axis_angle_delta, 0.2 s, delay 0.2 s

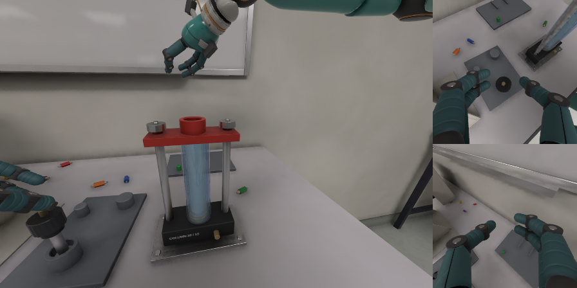R 591 -287 1103, 83 15 -53, 17 -98 0, 31, tips 0 -24 145, 12 24 147, -12 24 146. L 459 14 927, 21 -60 -77, -94 -33 0, 49, tips 0 34 146, 12 -33 147, -12 -33 147. Base. Head -42 21. Camera 177 -62 1058, 70 -62 -36, -67 -75 0

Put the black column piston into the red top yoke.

right position: 0.0 0.0 0.0; gripper: 3.0; thumb: 0.0 0.0 0.0; index: 0.0 0.0 0.0; middle: 0.0 0.0 0.0
left position: 0.1 0.0 -3.6; gripper: 4.9; thumb: 0.0 0.0 0.0; index: 0.0 0.0 0.0; middle: 0.0 0.0 0.0
base: 0.0 0.0 0.0
head: 0.1 0.0
